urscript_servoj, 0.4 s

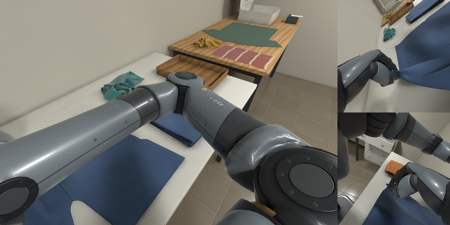R joints 77 30 -61 128 97 -57 8, 248 180 971, -26 5 -96, -25 96 11, 0, tips 16 44 120, 25 59 124, 6 59 124, -13 55 121. L joints 61 69 -51 87 108 -62 -35, 649 246 916, 1 -5 -100, -50 87 -5, 0, tips 17 -42 121, 25 -58 124, 6 -57 124, -13 -54 121. Torso joints 558. Base. Head -35 42. Camera 119 -48 1320, 61 -43 -67, -57 -82 0
servoj([1.3509, 0.5269, -1.0718, 2.2274, 1.6986, -0.9944, 0.1465]) # right
rq_move(255) # right
set_thumb([0.016, 0.044, 0.120]) # right
set_index([0.025, 0.059, 0.124]) # right
set_middle([0.006, 0.059, 0.124]) # right
set_ring([-0.013, 0.055, 0.121]) # right
servoj([1.0560, 1.2002, -0.8834, 1.5213, 1.8895, -1.0842, -0.6055]) # left
rq_move(255) # left
set_thumb([0.017, -0.042, 0.121]) # left
set_index([0.025, -0.058, 0.124]) # left
set_middle([0.006, -0.057, 0.124]) # left
set_ring([-0.013, -0.054, 0.121]) # left
set_torso([0.558])
set_base([0.000, 0.000, 0.0000])
set_head([-0.6102, 0.7346])

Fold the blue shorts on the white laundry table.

servoj([1.2688, 0.6739, -0.9458, 2.2994, 1.8384, -1.0479, 0.0798]) # right
set_thumb([0.021, 0.067, 0.108]) # right
set_index([0.023, 0.041, 0.116]) # right
set_middle([0.006, 0.051, 0.120]) # right
servoj([1.1048, 1.1546, -0.8996, 1.5276, 1.8357, -1.0829, -0.5175]) # left
set_thumb([0.021, -0.068, 0.108]) # left
set_index([0.023, -0.040, 0.116]) # left
set_middle([0.006, -0.049, 0.120]) # left
set_base([0.000, 0.000, -0.0001])
set_head([-0.6082, 0.7348])
